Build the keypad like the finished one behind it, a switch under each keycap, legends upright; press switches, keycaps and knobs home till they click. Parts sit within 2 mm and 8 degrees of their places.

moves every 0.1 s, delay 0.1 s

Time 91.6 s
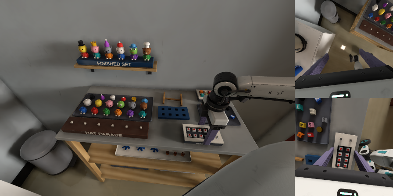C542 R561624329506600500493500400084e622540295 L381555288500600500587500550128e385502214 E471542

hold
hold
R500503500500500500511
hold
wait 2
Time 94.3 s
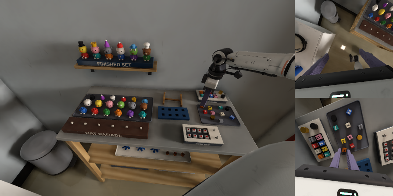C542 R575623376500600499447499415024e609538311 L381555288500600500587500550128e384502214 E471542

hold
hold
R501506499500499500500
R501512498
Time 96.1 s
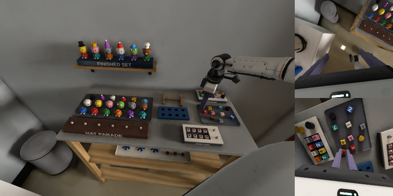C542 R575628375500600500448500415017e609539312 L381555288500600500587500550128e385502214 E471542

R496480494500498499500
R491481488500496499500
R484485478500493500500
R476489467499489500500
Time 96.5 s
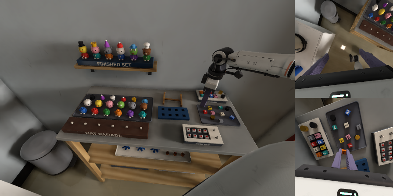C542 R573620372501600501451501413017e611538309 L381555288500600500587500550128e385502214 E471542

R472495461499487500500
R470499459499486501500
R470501458499486501500
R470501458499487500500
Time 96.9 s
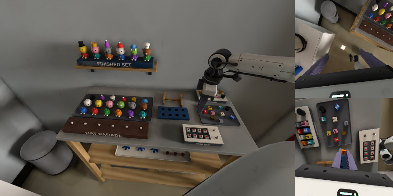C542 R561617356500600501468501405017e615538305 L381555288500600500587500550128e385502214 E471542

R470501461499487500500
R473502464499488500500
R481503474499491500500
R488503484499495501500
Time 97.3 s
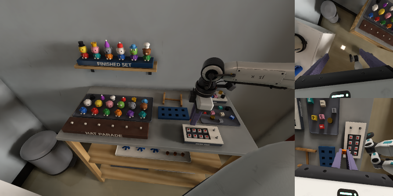C542 R549618338501600501488501401017e615539305 L381555288500600500587500550128e385502214 E471542

R494504493
R499505498500499500500
R500504500
hold
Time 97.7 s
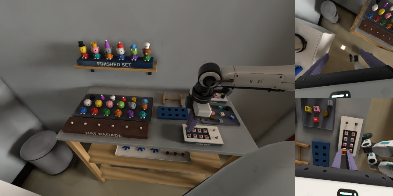C542 R546620334500600500492500400017e614539306 L381555288500600500587500550128e385502214 E471542

hold
hold
R501502500
R501505500
R500506500
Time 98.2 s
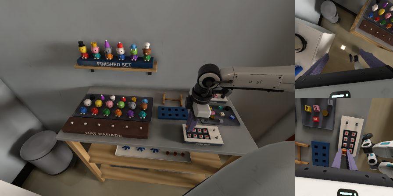C542 R546620334500600500493500400017e614539306 L381555288500600500587500550128e385502214 E471542

R500506500
R500508500
R500509500e499498502
R500513500e498498502 Le499504501
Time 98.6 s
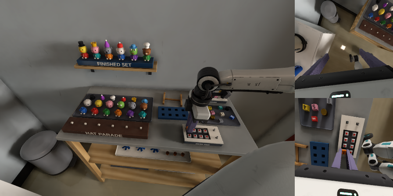C542 R546623334500600500493500400017e614539307 L381555288500600500587500550128e385502214 E471542

R500517500
hold
hold
hold
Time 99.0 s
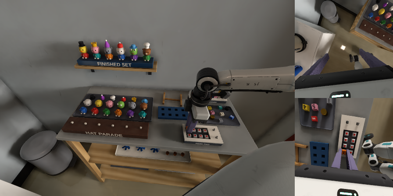C542 R546623335501600501493501400017e613538308 L381555288500600500587500550128e384503215 E471542

R500508500
R500501500499500501510
R500500500499500501503
R500499500
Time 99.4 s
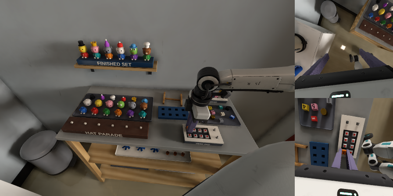C542 R546623334500600500493500400017e614538307 L381555288500600500587500550128e384503214 E471542

hold
hold
hold
hold
hold
